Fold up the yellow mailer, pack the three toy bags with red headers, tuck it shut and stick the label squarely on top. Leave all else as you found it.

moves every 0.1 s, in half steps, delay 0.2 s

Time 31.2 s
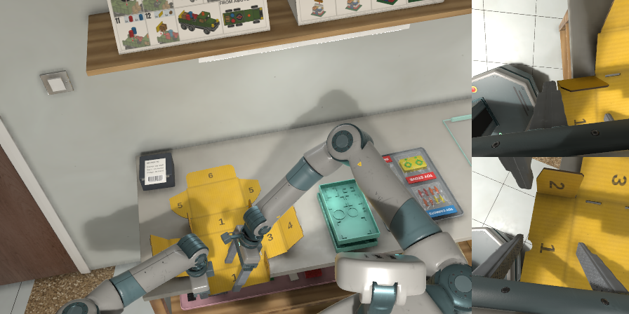C548 R474863443464592486476506597096e561747472 L453857424500600500479500598000e395772365

R504520498496500496500 L495456531
L494452537
L491452547
L491456553
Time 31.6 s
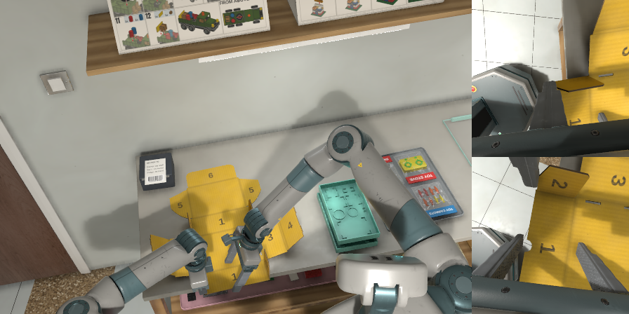C548 R473863443464592488477503597096e561748472 L452855427500600500479500598000e396771367

L490464557500500500500
R505518491 L490470561498500500500
L488480562494500499500
L488490562492500499500
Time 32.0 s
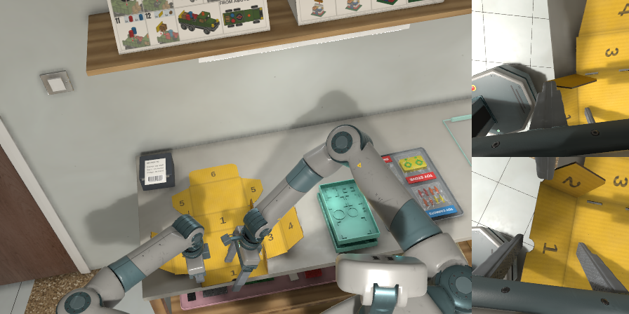C548 R473863444464593489477503597097e561747472 L451848435500600499479501598000e397768371

L488500560490500499500
L490508553490500499500
L489516547492500499500
L492522539494500499500
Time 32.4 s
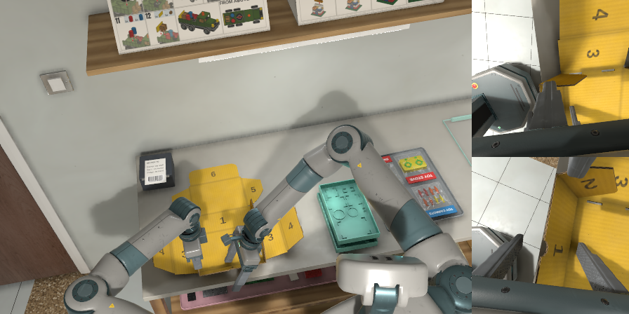C548 R473863444464593489477503597097e561748472 L449845444501600494479506598000e401766378

L493524525496500498500
R505516491 L497524510e510506515
R505502491e517532512 L498522500
R504486500
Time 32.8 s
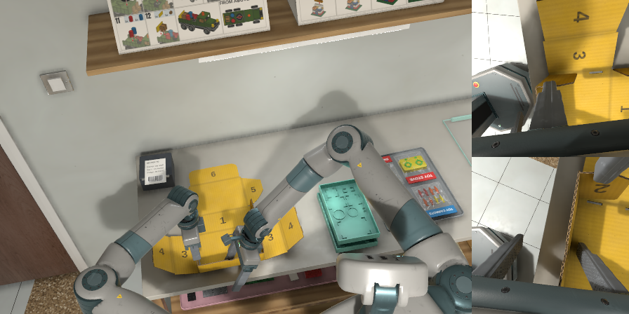C548 R473863444464592489477503597096e561748472 L448845451502600491479509597000e404767385

R496478537
R486476578
R481482603
R480496599 L501518490496500500500
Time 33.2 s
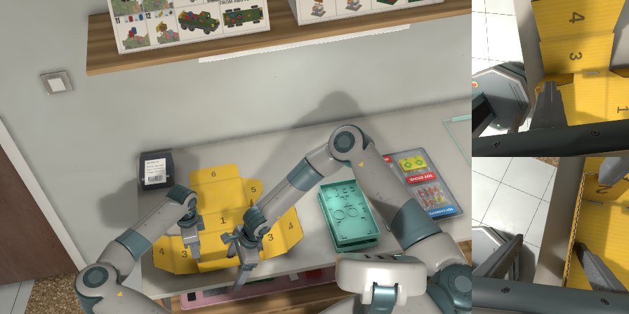C548 R473862445465593487477505597097e563750473 L447846453503600491479509597000e404766385

R487508572
R492518541
R496524519
R499530506502500500494 L501516488
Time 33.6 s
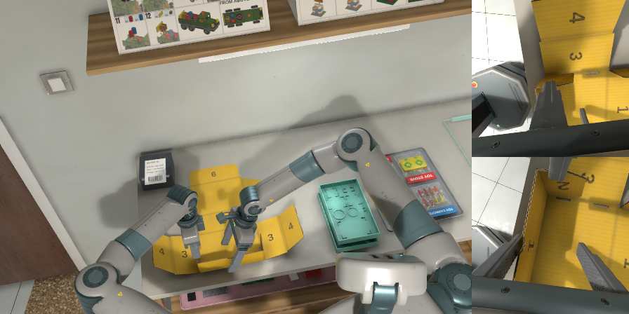C548 R470861460465593485477507597097e568757476 L447846453502600491479509597000e404766385

R498524504 L501502488
R500522504 L501488492494500499540
L494466523494500499540
L488452562494500499540
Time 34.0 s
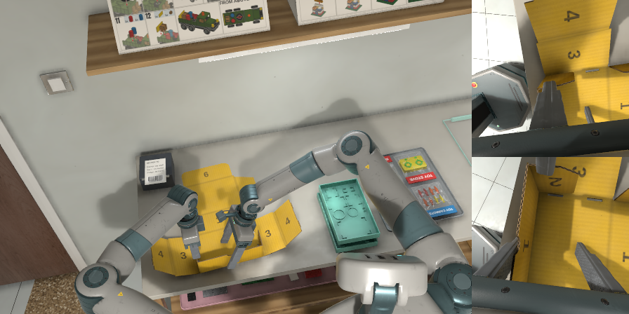C548 R470863463465593487477505597092e568759476 L447846452502600491479509597000e404766385

L482456596494500499540
L478472615494500499540
L477484623494500501540
R502518498494498499500 L475496625494500501530e595504603
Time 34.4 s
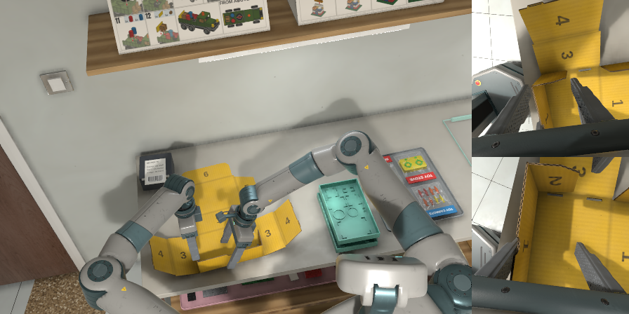C548 R469863463465593488477504597090e567759476 L445840459503599488479512597080e408764390

L478516615e603514600
L479538605496500500500e613528597
L484540574
L490528541
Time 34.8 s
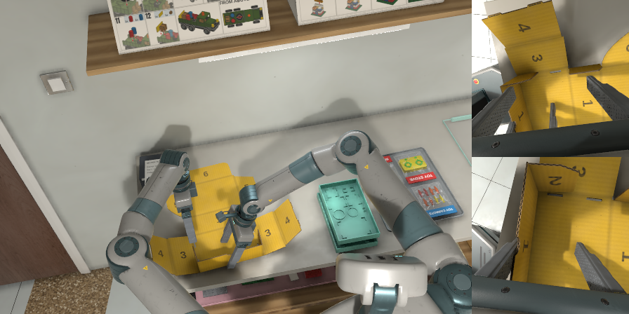C548 R469863463464593488477504597090e567759476 L441839478504599484479516596128e422764406

hold
hold
L498502500
hold
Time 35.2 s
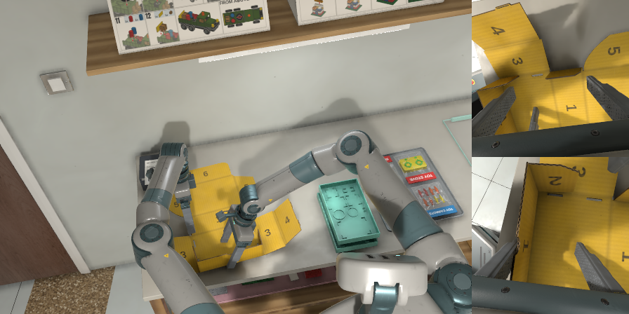C548 R469863463464593488477504597090e567759476 L440844488504598483479518596128e433768415

hold
L494528505500498500500
L491554507500496500500
L488578503500492500500
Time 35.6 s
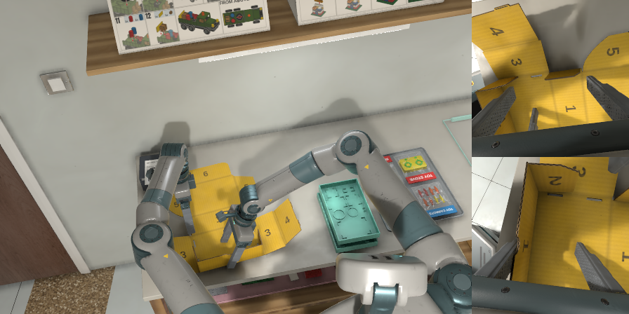C548 R469863463464593488477504597091e567759476 L439844488504599483479517596128e433768415

L492580497500492500500
L497560486
L502530482
L504496481
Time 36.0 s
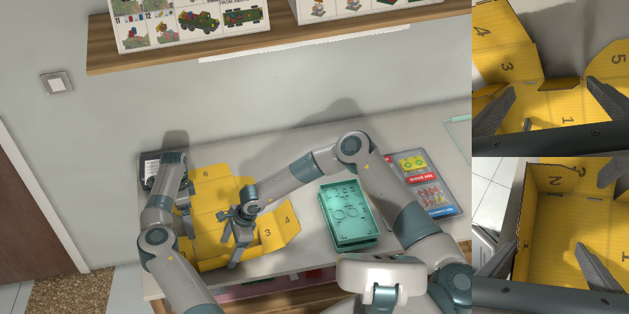C548 R469863463464593488477504597090e567759476 L438855488504598483475518595128e435774416

L504470481e479478488
L508454477
L509448469
L512450457
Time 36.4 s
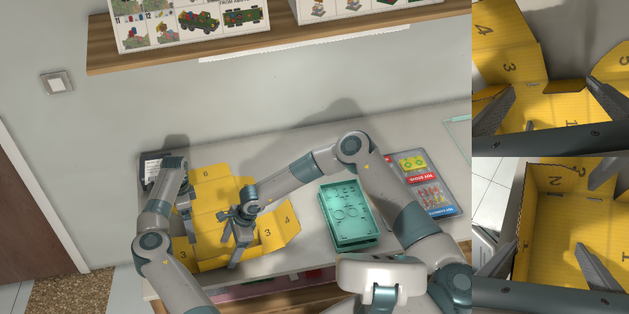C548 R469863463464593488477504597090e568759476 L438855486504599484475517595128e431775413

L513454448
L514464440
L515472436
L517482434496500498500
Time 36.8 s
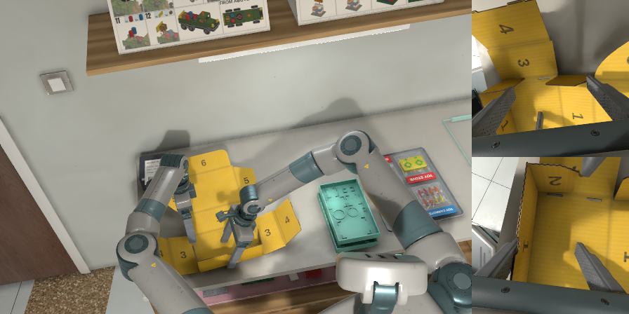C548 R469863464464593488477504597090e567759476 L440847481504599485475515596128e424769408

L517492436498500498500e462490462
L517504436500500500500
L516512438504500502500
L514520444508500503500
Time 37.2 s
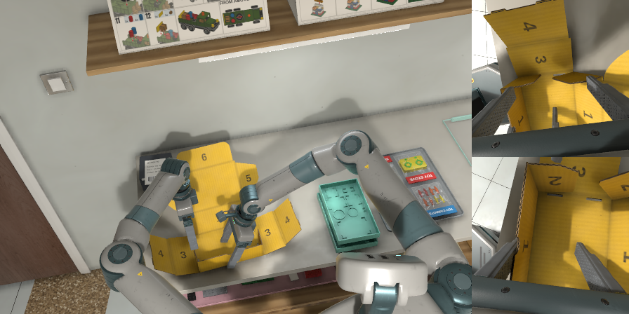C548 R469863463464593488477504597091e567759476 L442843472503599487475513596128e416766400

L511528453514500503500
L506538465525500505500
L504544477533500509500
L503542490529500507500
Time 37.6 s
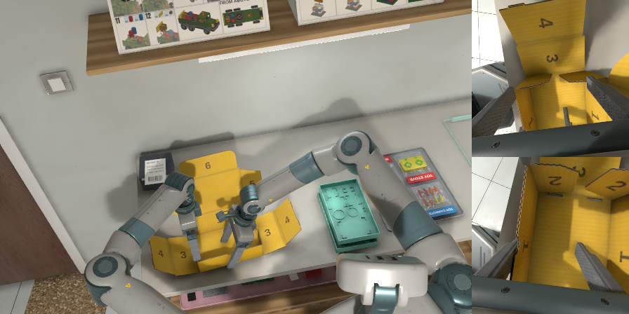C548 R469863463464593488477504597091e568759476 L444844464501600496474504597128e409765392

L502542498521500504486
L500550502
L497552508
L497554508
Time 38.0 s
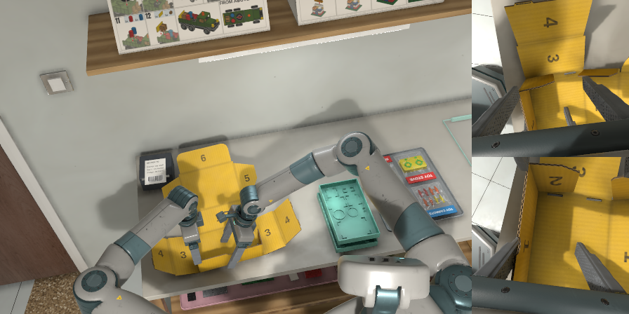C548 R469863463464593488477503597091e567759476 L445844461498600509475491596114e404766384

hold
L497552508515498507500
hold
hold
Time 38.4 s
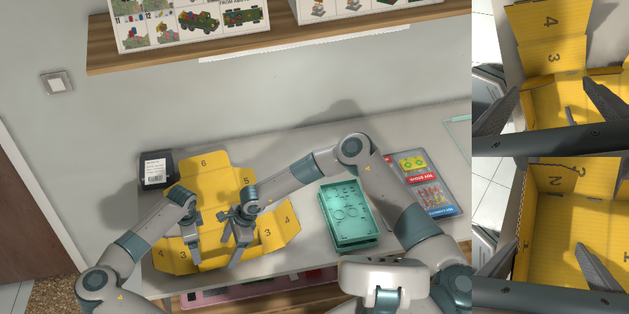C548 R469863463464593488477503597091e567760476 L445845461499600506475494597114e404767384

hold
L497512508
L495478513515496505514e488482483
R500518500 L488462539506496503500
R500518504494500499491 L483454568492498499500
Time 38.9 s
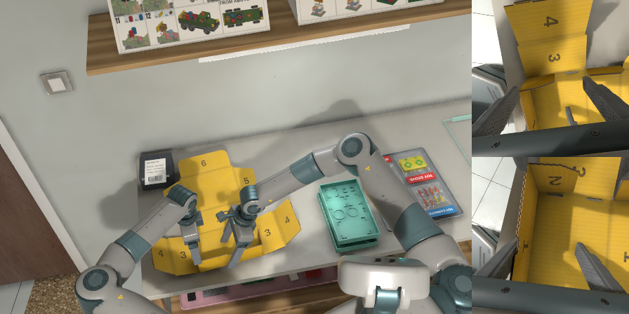C548 R469863463464593488477503597091e567760476 L445845461499600506476494597114e404767385

R500518504 L479456591479498496500
L480470599473500493500
L481488590473498493500
L482506578475500493500
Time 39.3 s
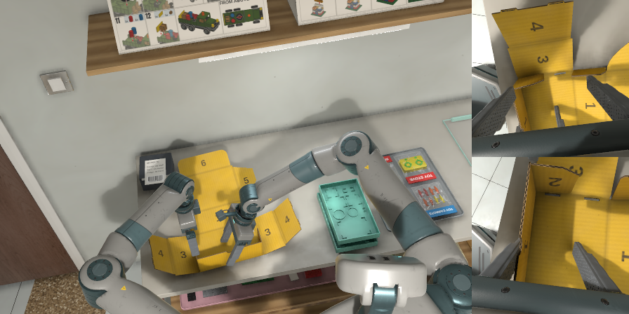C548 R469863465464593488477503597082e568759476 L443840468499600505474495597128e409763391

R502518496 L483522566477500494500
L489524549481500496500
hold
L499506512
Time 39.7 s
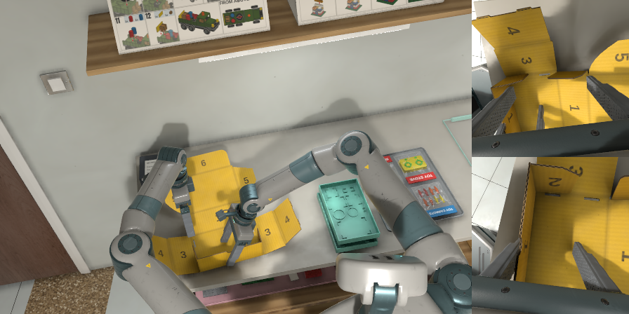C548 R469863465464593488477503597082e568759476 L439838482503599489474511596128e424765408

hold
hold
hold
L500502500
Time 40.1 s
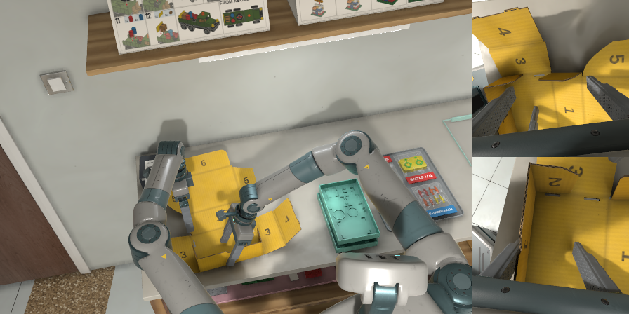C548 R469863465464593488477503597082e568759476 L438841487505598483474518595128e431767414

hold
L498504500
hold
hold
L500502500
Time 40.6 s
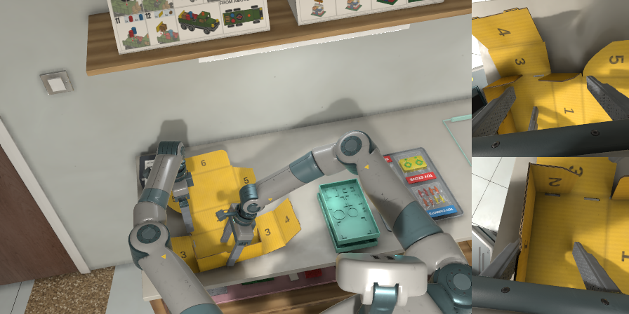C548 R469863465464593488477503597082e568759476 L438841487504598483474517595128e432767414

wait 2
L502520496
L503540490
L505558487
L503562486e498530496
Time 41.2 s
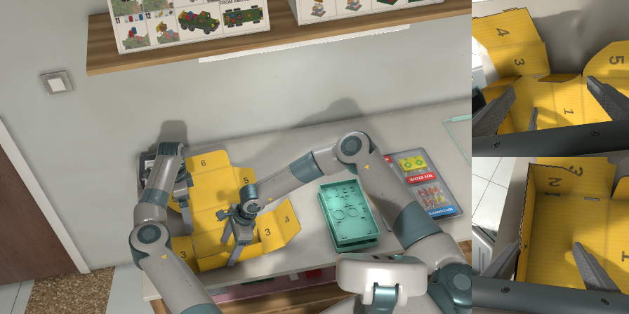C548 R469863465464593488477503597082e568759476 L438842487504598483474517595128e432767414

L504546483
L506526479
L508498477
L507478473
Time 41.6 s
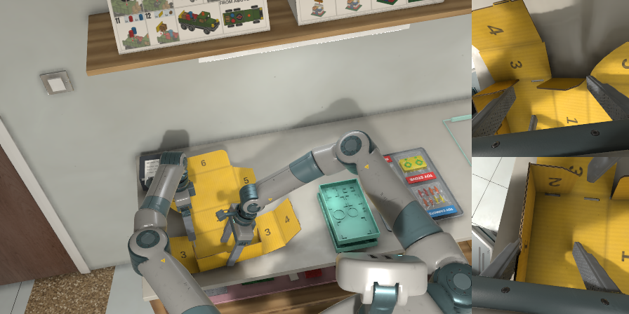C548 R469863465464593488477503597082e568759476 L439851485504598483474518595128e430772413

L508466465
L512464457
L513468450
L514474444
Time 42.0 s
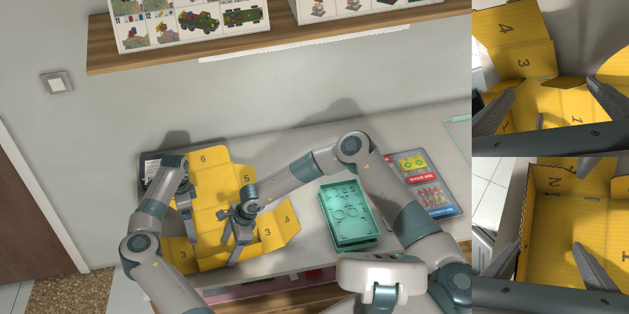C548 R469863465464593488477503597082e568759476 L440848481504599484474516595128e425770409

L516480442500500498500
L516488442502500500500e460488460
L516498442504500500500e459490456
L514506444506500501500
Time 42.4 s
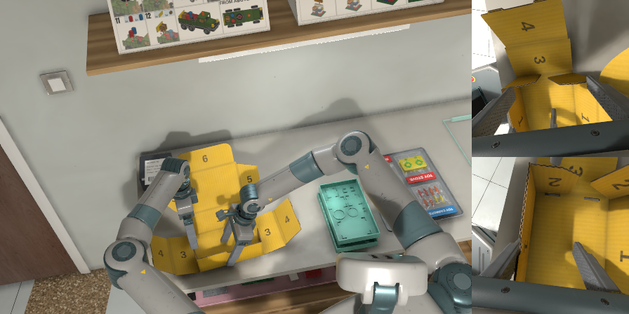C548 R469863465464593488477503597082e568759476 L442844473504599485474515595128e418767402

L513514450510500503500
L512522457517500504500
L507532469529500507500
L504538481537500508500
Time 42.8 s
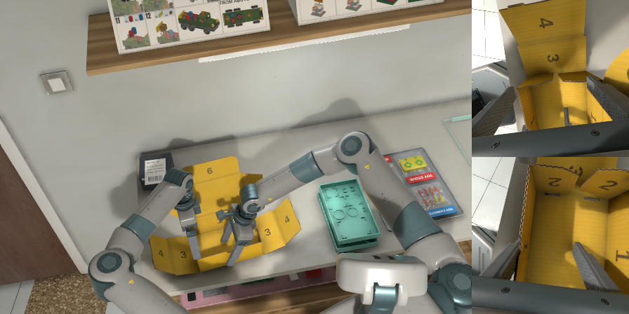C548 R469863465464593488477503597082e568759476 L444844464502600491474509596128e411765394

L503534494533500509500
L502528500523500506486
L500522504
L500520504502500500485
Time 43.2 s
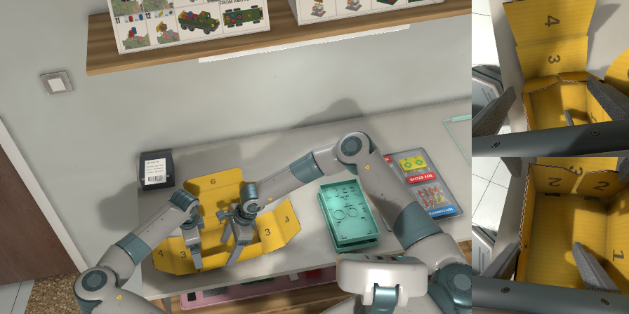C548 R469863465464593488477503597082e568759476 L445848462497599511474488596128e404767384

hold
hold
hold
R503502490
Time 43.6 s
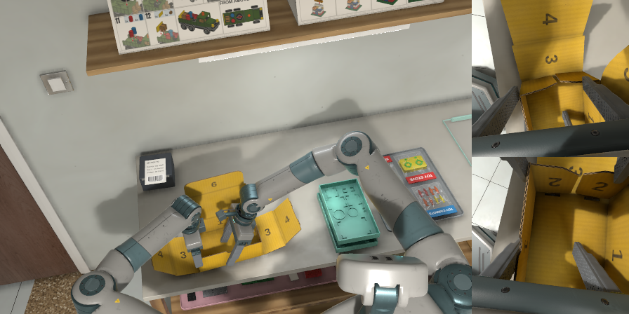C548 R469863465464593488477503597082e568760476 L445849462495599516474483595113e402769381

R504480483
R504432481
R504380483496498498500e520426500
R511342493500496500500e536404500
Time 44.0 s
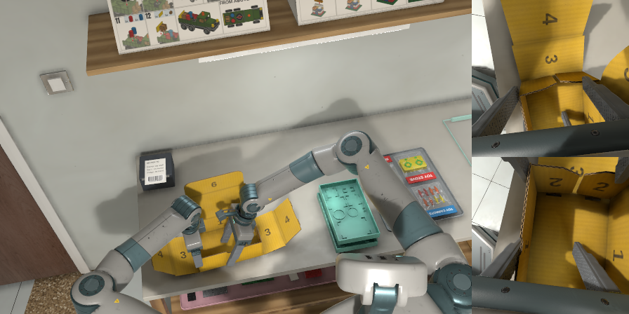C548 R469862464465593487477505597082e568759476 L445849462495599516474483595113e402769381

R524338501504490504500e550402501
R559364522511474511500e590424511
R595398542520460516460e633454520
R627432559526448521460e670488526
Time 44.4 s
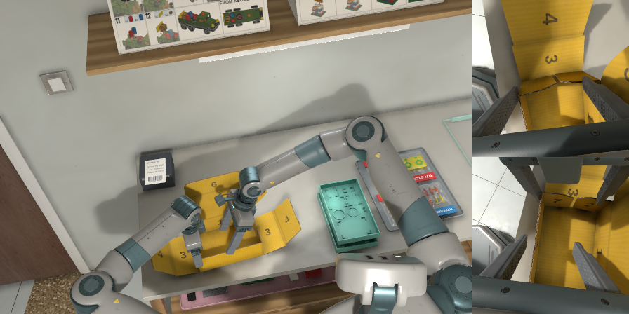C548 R471839463464592487474504596082e573746476 L445849462495599516474483595114e402769381

R644454565529444523460e689512522
R650464569531442525460e694526512
R650472569531442525500e695540500
R650486567531442525500e690556488
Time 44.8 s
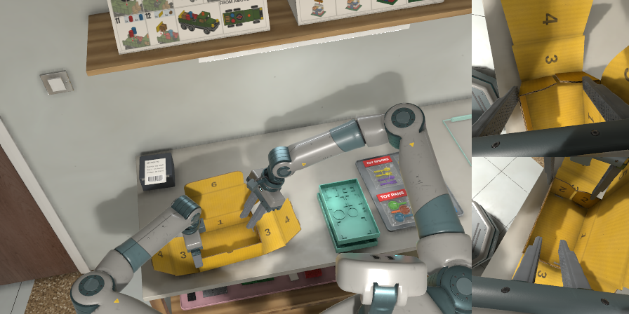C548 R491827472457589489449486585015e597740480 L445849462495599516474483595113e402769381

R648506565531442525500e679570477
R643538561531442523500e660586471
R635564558531442525500e645596463
R620592550533440525500e613604464 Le507506511
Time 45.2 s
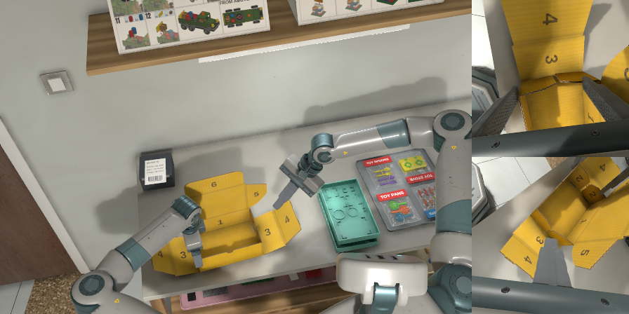C548 R514825483448584489429464561000e628747479 L445849462495599516474483595113e402769381

R601614542531444523500
R565634527524458518500
R530644513515474510500
R506612503
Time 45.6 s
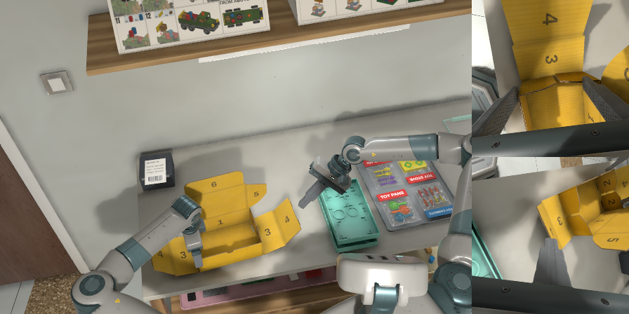C548 R533840491441579485421446529000e649763473 L445849462495599516474483595114e402769381

R498564498
hold
hold
hold
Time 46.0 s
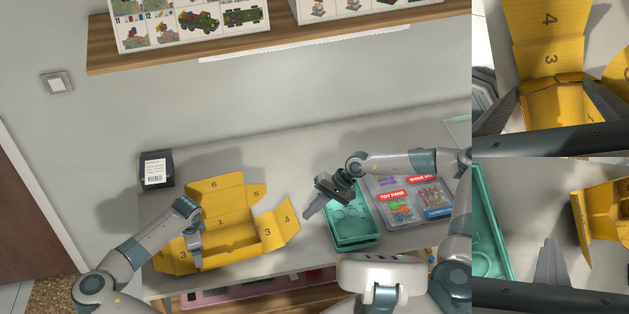C548 R536856492439577483421442521000e650775472 L445849462495599516473483595113e402768381

hold
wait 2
R496500500
hold
hold
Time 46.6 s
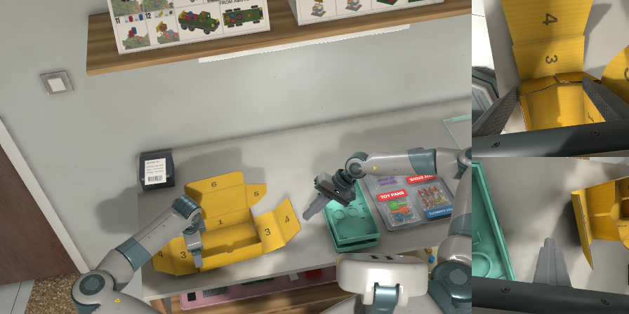C548 R536857492439578484421442520000e650776472 L445849462495599516473483595113e402768381

hold
hold
R479498496
R459494492e462492518
R436480485500498500500
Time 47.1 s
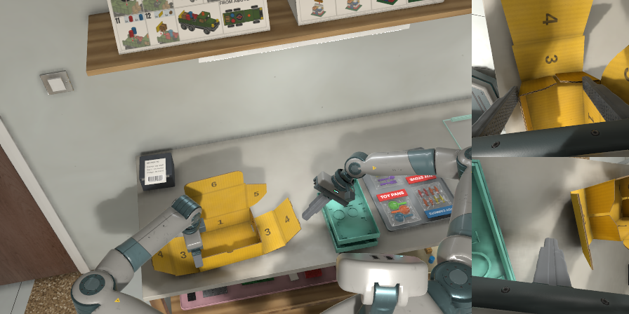C548 R535857492439578484421442520000e650776472 L445849462495599516473483595113e402768381

R425464478502498500512
R425452476506492499500
R427448477512484499522
R427452479518476500500
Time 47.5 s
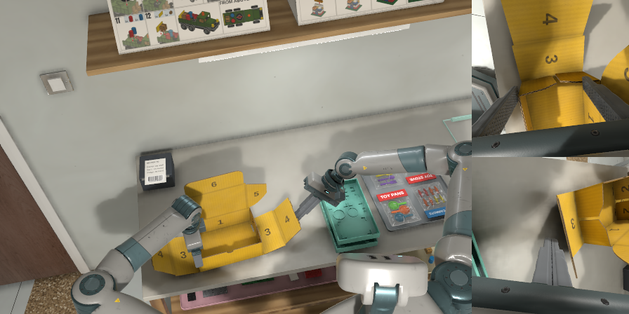C548 R526854490439578483421442520012e644774475 L445849462495599516473483595113e402768381

R428458481522472500504
R428466483525470493500
R430474485529468485512e402454524
R430482485528466479500e384446522
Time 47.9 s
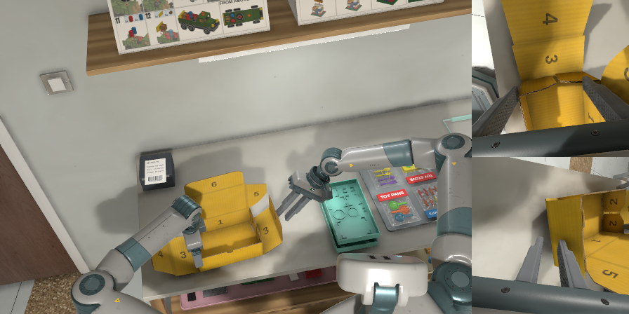C548 R516847487441579483419441507026e635769478 L445849462495599516474483595113e402768381

R428488487528468475504e373446517
R428496485521476472500
R430502483515486472500
R434512483509494475500
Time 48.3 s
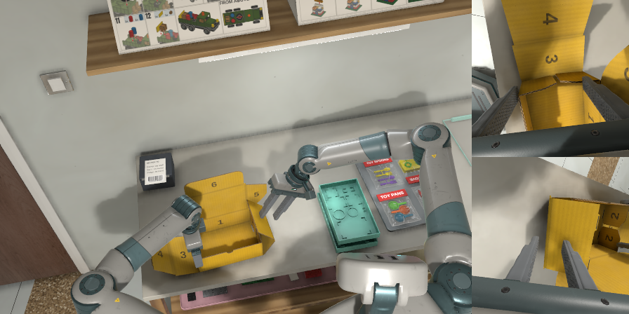C548 R503843485453588487415452481042e618761482 L445849462495599516474483595114e402768381

R442520482506498479500
R456532486506500477500
R471544491507500471500
R485556494510500463500
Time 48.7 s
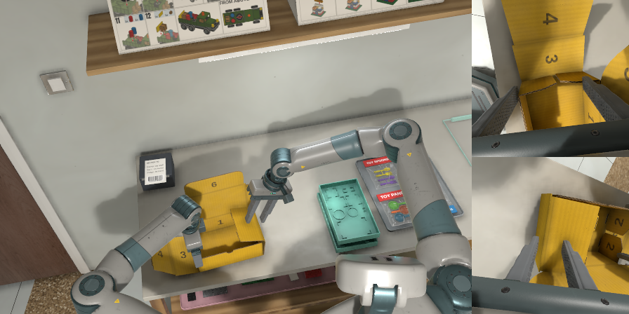C548 R493844482466594491410465475042e599757482 L445849462495599516474483595114e402769381

R494564497512500459500
R500568498512500461500
R502568500511502467497
R504562502507500475500
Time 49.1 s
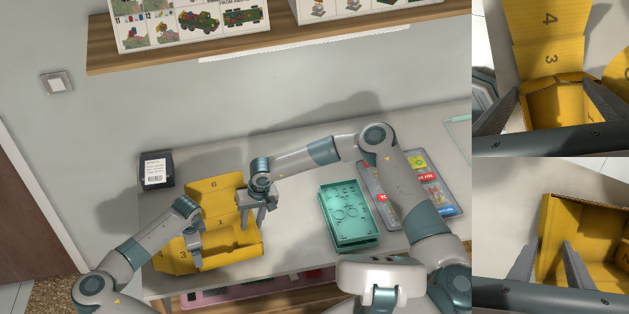C548 R490853481485599496405484473042e582756480 L445849462495599516474483595114e402769381

R504554502504500483500
R508540501
R512522503502500496482
R517508504e504498502
